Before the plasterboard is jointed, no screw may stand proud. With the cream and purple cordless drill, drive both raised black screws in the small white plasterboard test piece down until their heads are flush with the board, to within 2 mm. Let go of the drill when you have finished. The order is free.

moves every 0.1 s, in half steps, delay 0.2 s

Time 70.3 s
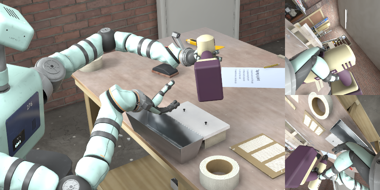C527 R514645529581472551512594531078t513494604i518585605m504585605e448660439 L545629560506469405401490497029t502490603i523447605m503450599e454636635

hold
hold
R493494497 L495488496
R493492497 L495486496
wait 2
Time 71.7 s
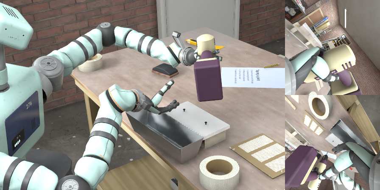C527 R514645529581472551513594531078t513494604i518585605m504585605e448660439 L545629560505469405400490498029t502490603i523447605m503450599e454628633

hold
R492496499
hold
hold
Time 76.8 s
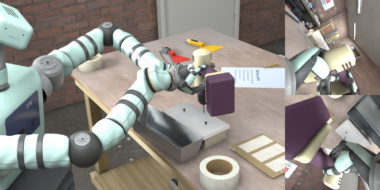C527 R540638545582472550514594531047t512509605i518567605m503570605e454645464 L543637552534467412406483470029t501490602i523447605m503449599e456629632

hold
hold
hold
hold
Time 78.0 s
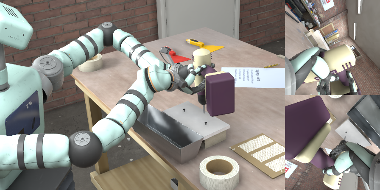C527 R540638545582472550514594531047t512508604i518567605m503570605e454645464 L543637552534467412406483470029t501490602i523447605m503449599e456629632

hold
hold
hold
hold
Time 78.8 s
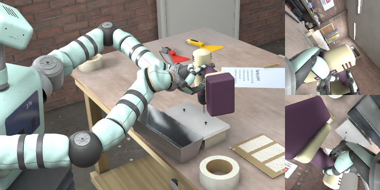C527 R540638545582472550514594531047t512508604i518567605m503570605e454645464 L543637552534467412406483470029t501490602i523447605m503449599e456629632

hold
hold
hold
hold
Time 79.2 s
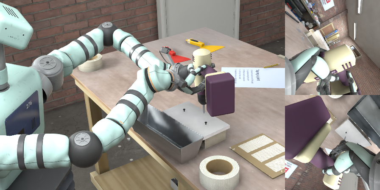C527 R540638545582472550514594531047t513508604i518566605m503570605e454645464 L543637552534467412406483470029t501490602i523447605m503449599e456629632

hold
hold
hold
hold
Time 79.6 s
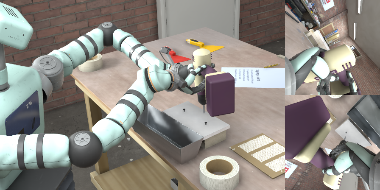C527 R540638545582472550514594531047t513508604i518566605m503570605e454645464 L543637552534467412406483470029t501490602i523447605m503449599e456629632

hold
hold
hold
hold
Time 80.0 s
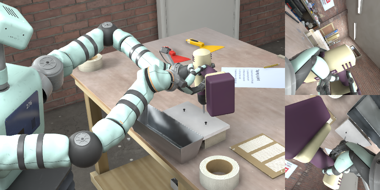C527 R540638545582472550514594531047t513508604i518566605m503570605e454645464 L543637552534467412406483470029t501490602i523447605m503449599e456629632

hold
hold
hold
hold
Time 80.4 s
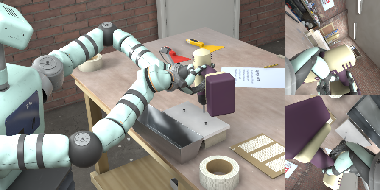C527 R540638545582472550514594531047t513508604i518566605m503570605e454645464 L543637552534467412406483470029t501490602i523447605m503449600e456629632

hold
hold
hold
hold
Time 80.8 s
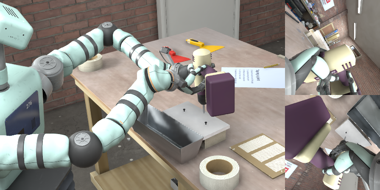C527 R540638545582472550514594531047t513508604i518566605m503570605e454645464 L543637552534467412406483470029t501490602i523447605m503449600e456629632

hold
hold
R496510498 L496500498493500497500
R497522500499500498500 L497514500
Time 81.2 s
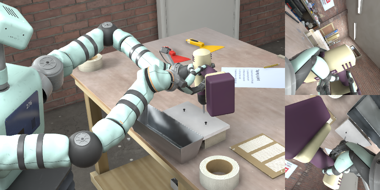C527 R540638545582472550514594531047t513508604i518566605m503570605e454645464 L543637552534467412406483470029t501490602i523447605m503449600e456629632

R498526501 L499516498493500497500
R498522501 L499512498493502497500
R494516499 L496508498
R493510497500500500500 L493502497
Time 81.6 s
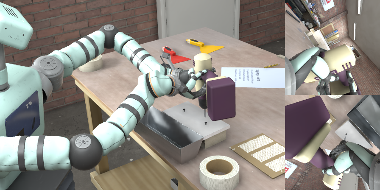C527 R541643546582471550515594530047t513508604i518566605m503570605e453648465 L543642552534466412406483470029t501490602i523447605m503449600e457631632

R493504497
hold
hold
hold
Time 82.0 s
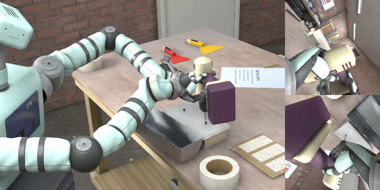C527 R541646546582471550515594530047t513508604i518566605m503570605e453650465 L543644552534466412406483471029t501490602i523447605m503449600e457633631

hold
hold
R495500496 L495492496
R496504498 L495496496
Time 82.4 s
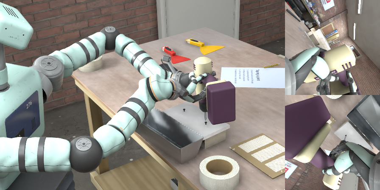C527 R541646546582471550515594530047t513508604i518566605m503570605e453650465 L543645552534466412406483470029t501490602i523447605m503449600e457633631

R496504498 L495496496
R493502497
R493500497 L495492496
hold
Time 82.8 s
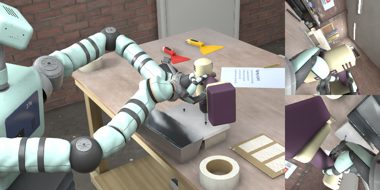C527 R541647546582471550515594530047t513508604i518566605m503570605e453650465 L544646552534466412406483470029t501490602i523447605m503449600e458634631

hold
hold
hold
hold
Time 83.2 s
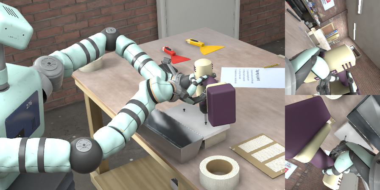C527 R541647546582471550515594530047t513508604i518566605m503570605e453650465 L544646552533466412406483471029t501490602i523447605m503449600e458634631

hold
hold
hold
R493498497 L492490496
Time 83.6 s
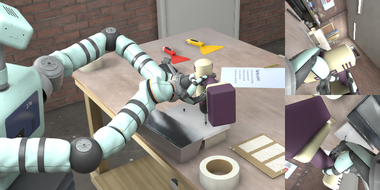C527 R541648546582471550515594530047t513508604i518566605m503570605e453650465 L544646552534466412406483471029t501490602i523447605m503449600e458634631

hold
L495490496
R496498498
hold
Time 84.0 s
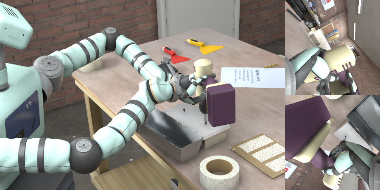C527 R541648546582471550515594530047t513508605i518566605m503570605e453651465 L543646552534466412406483470029t501490602i523447605m503449600e458634631

hold
hold
hold
hold
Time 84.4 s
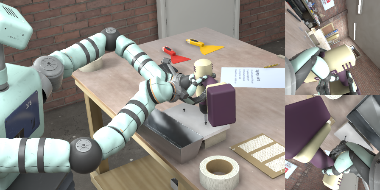C527 R541648546582471550515594530047t513508605i518566605m503569605e453651465 L544646552534466412406483470029t501490602i523447605m503449600e458634631

hold
hold
hold
hold
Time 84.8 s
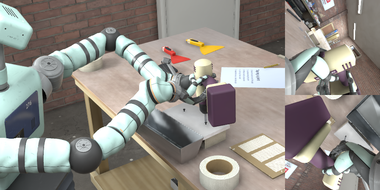C527 R541648546582471550515594530047t513508605i518566605m503569605e453651465 L544646552534466412406483470029t501490602i523447605m503449600e458634631

R497498500 L496492498
R497500500
hold
hold
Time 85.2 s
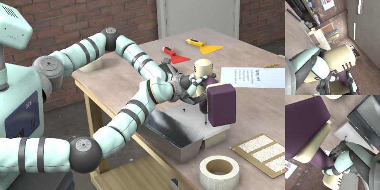C527 R541648546582471550515594530047t513507605i518566605m503569605e453650465 L544646552534466412406484470029t501490602i523447605m503449600e458634631

hold
R494498499
hold
hold
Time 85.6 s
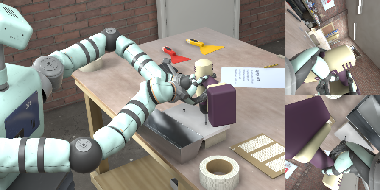C527 R541648546582471550515594530047t513507605i518566605m503569605e453651465 L544647552534466412406483470029t501490602i523447605m503449600e458634631

hold
hold
L494492499
R494498499
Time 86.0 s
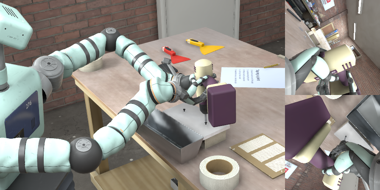C527 R541648546582471550515594530047t513507605i518566605m503569605e453651465 L544647552534466412406483470029t501490602i523447605m503449600e458634631

hold
R496500498 L495492496
hold
hold
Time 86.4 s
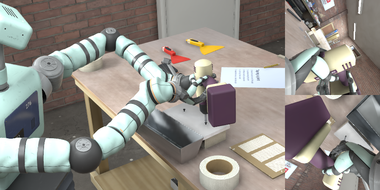C527 R541648546582471550515594530047t513507605i518566605m503569605e453651465 L544647552534466412406483470029t501490602i523447605m503449600e458634631

Rt505538490i498479495m501490497 L494492499
hold
R494500499
hold
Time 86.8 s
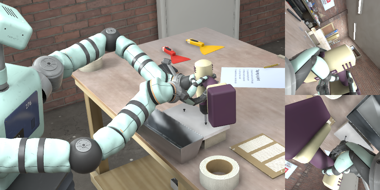C527 R541648546582471550515594530047t513507605i517566605m504569605e453651465 L544647552534466412406483470029t501490602i523447605m503449600e458634631

L496494498
hold
hold
hold
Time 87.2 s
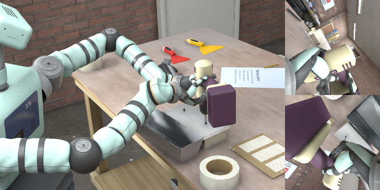C527 R541649546582471550515594530047t513507605i516566605m504569605e453651465 L544647552534466412406483470029t501490602i523447605m503449600e458635631

R494500499
hold
L494492499
L494492499
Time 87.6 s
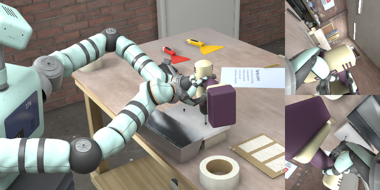C527 R541649546582471550515594530047t513507605i516566605m504568605e453651465 L544647552534466412406483471029t501490602i523447605m503449600e458635631

hold
hold
hold
R496498501 L496492498
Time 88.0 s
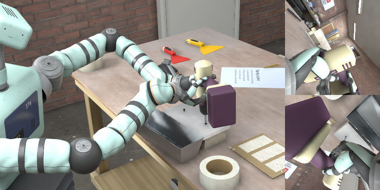C527 R541649546582471550515594530047t513507605i516566605m504568605e453651465 L544647552534466412406483470029t501490602i523447605m503449600e458635631

hold
R494498499
hold
R494498499 L493492497
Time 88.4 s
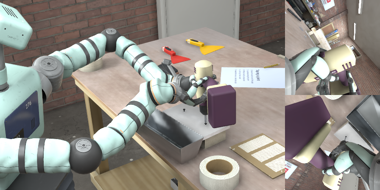C527 R541649546582471550515594530047t513507605i516566605m504568604e453651465 L544648552534466412406483470029t501490602i523447605m503449600e458635631

hold
R494500499 L496492498
L496492498
hold
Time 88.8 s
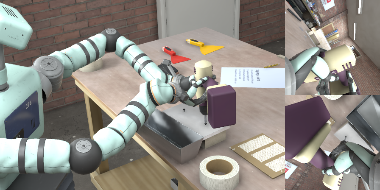C527 R541649546582471550515594530047t513507605i516566605m504568604e453651465 L544648552534466412406483470029t501490602i523447605m503449600e458635631

L494492499
hold
L496494498
R494500499
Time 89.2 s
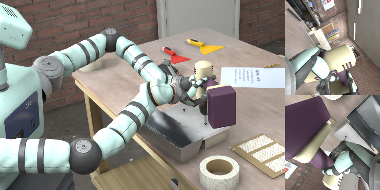C527 R541649546582471550515594530047t513507605i516566605m504568604e453651465 L544648552534466412406483470029t501490602i523447605m503449600e458635631

Ri501479495m499491499e499508506
hold
hold
L494492499
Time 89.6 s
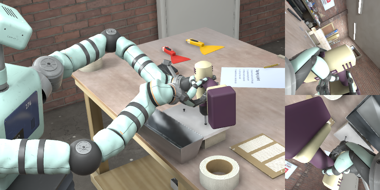C527 R541650546582471550515594530047t513507605i517565605m504569605e453652465 L544648552534466412406483470029t501490602i523447605m503449600e458635631

hold
hold
R496498501
hold
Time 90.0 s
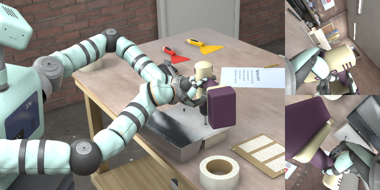C527 R541650546582471550515594530047t513507605i518565605m504569605e453652465 L544648552534466412406483470029t501490602i523447605m503449600e458635631

hold
R494498499 L494492499
R494500499
L496494498
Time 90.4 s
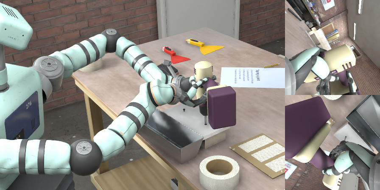C527 R541650546582471550515594530047t513507605i518565605m504569605e453652466 L544648552534465412406483470029t501490602i523447605m503449600e458635631

hold
R496500501 L496494498
R496502501
L494494499
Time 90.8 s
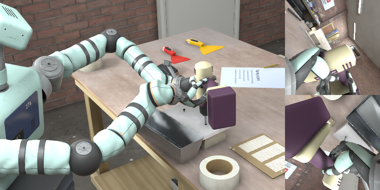C527 R541650546582471550515594530047t513507605i518565605m504569605e453653466 L544649552534466412406484471029t501490602i523447605m503449600e458635631

hold
hold
hold
hold
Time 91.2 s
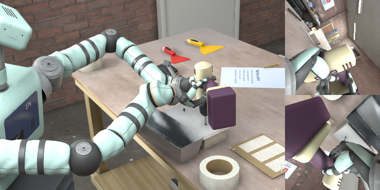C527 R541650546582471550515594530047t513507605i518565605m504568605e453653466 L544649552534466412406484470029t501490602i523447605m503449600e458636631

L496494498
hold
hold
L494496499
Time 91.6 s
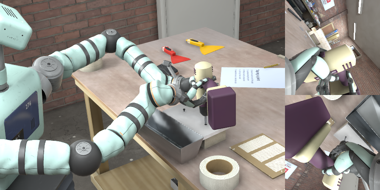C527 R541650546582471550515594530047t513507605i518565605m504568605e453653466 L544649552534466412406484470029t501490602i523447605m503449600e458636631

hold
L496496498494500499500
hold
hold
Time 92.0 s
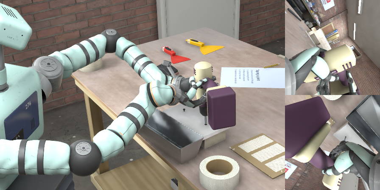C527 R541650546582471550515594530047t513507605i518565605m504568605e453653466 L544649552534466412406484470029t501490602i523447605m503449600e458636631

R496498501 L496492501494500499500
R497484500500496500500 L496478501494498499500
R497470502500494500500 L495464503493496497500
R484462519500494500500 L483456517493494497500
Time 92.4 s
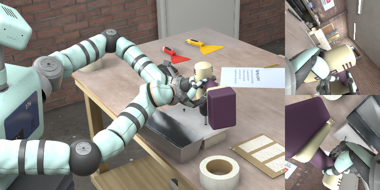C527 R541650546582471550515594530047t513507605i518565605m504569605e453653466 L544649552534466412406484470029t501490602i523447605m503449600e458636631

R468466535500494500500 L464460533493494497500
R456476551502494499500 L453468548495496496500
R453486561500494500500 L450478558496496498500
R454496563500494500500 L451488562494496499500
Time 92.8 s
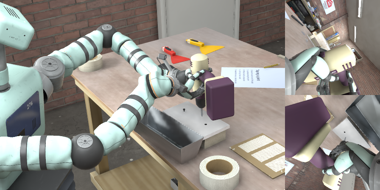C527 R538644552579471554514594530047t513508605i518566605m503569605e453649467 L540643559538465414408484465029t501490602i523447605m503449600e454631634

R455502561500494500500e497484534 L454494560493496497500
R462504554500494500500e498474528 L460496551493496497500
R469504542500494500500e497476524 L466496539494496499500
R481504521e497482517 L478496518
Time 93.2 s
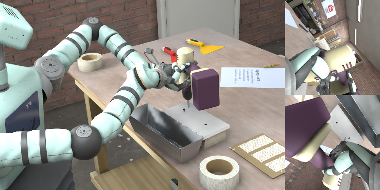C527 R527644568576471558513594531047t513508605i518566605m503569605e452646475 L530643575542465416409484461029t501490602i523447605m503449600e438625642

R491504504e499488508 L491496501
L495494493495500496500
hold
hold
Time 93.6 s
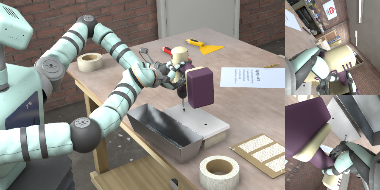C527 R525646571575471559512594531047t513508605i518566605m503569605e452643476 L527644578543465417410484460029t501490602i523447605m503449600e436623643

hold
hold
hold
hold
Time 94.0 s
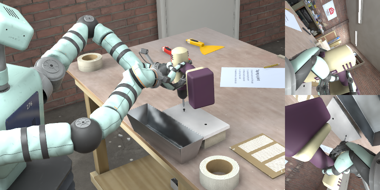C527 R525646571575471559512594531047t513508605i518566605m503569605e452643476 L527644578543465417410484460029t501490602i523447605m503449600e436624643

hold
R496500498 L498494494
R496504498498500501500e497490507 L497498495493500500500
R497504500e499482508 L498498497
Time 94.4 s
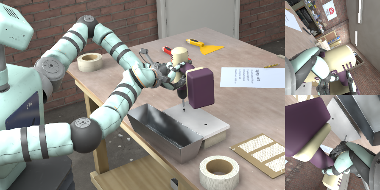C527 R525646571575471559512594531047t513508605i518566605m503569605e452643476 L527644578543465417410484460029t501490602i523447605m503449600e436624643

R497500500e499484508 L498494497492502499500
R496500498 L497494495
hold
hold
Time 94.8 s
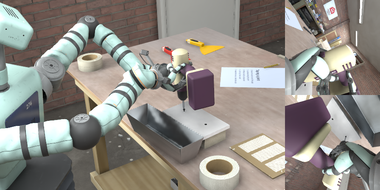C527 R526647571576472559512595530047t513508605i518566605m503569605e452641476 L528646578543464417410483460029t501490602i523447605m503449600e436624643

hold
hold
hold
L497490495
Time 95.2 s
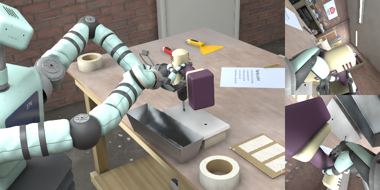C527 R526648571576472559512595530047t513508605i518566605m503569605e452641476 L528646578543464417410483460029t501490602i523447605m503449600e437624643

hold
hold
L495490493
R495498496
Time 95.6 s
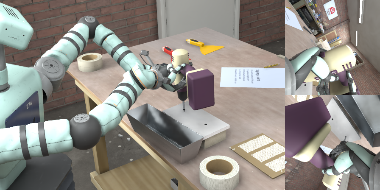C527 R526648571576472559512595530047t513508605i518566605m503569605e452641476 L528646578543464417410483460029t501490602i523447605m503449600e437624642

R497498495 L497492492
hold
hold
R496498498
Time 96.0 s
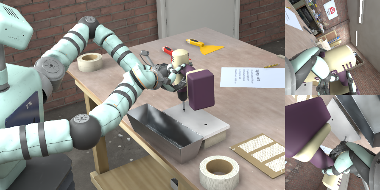C527 R526648571576472559512595530047t513508605i518566605m503569605e452641476 L528646578543464417410483460029t501490602i523447605m503449600e437625642

hold
hold
hold
hold
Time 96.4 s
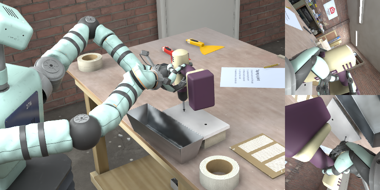C527 R526648571576472559512595530047t513508605i518566605m503569605e452641476 L528646578543464417410483460029t501490602i523447605m503449600e437625642

hold
hold
hold
R496498498 L497492495
